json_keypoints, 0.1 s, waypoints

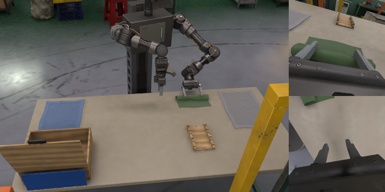R 606 -159 117, 17 -6 -98, 94 -30 18, 51. L 647 84 41, 91 -28 -30, -30 -95 -1, 109. Base. Camera 1887 -866 1259, -71 32 -63, 41 91 1
{"right": {"points": [585.6, -152.3, 235.5, 572.0, -148.3, 111.1, 639.0, -169.7, 123.6]}, "left": {"points": [537.5, 118.1, 76.7, 627.5, 22.5, 40.4, 666.1, 145.2, 41.2]}, "base": [0.0, 0.0, 0.000]}

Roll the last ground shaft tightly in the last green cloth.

{"right": {"points": [587.0, -152.1, 235.1, 572.7, -148.2, 110.8, 639.8, -169.5, 122.9]}, "left": {"points": [557.3, 113.4, 74.0, 645.6, 17.1, 35.8, 685.2, 139.6, 35.3]}, "base": [-0.6, 0.0, 0.001]}
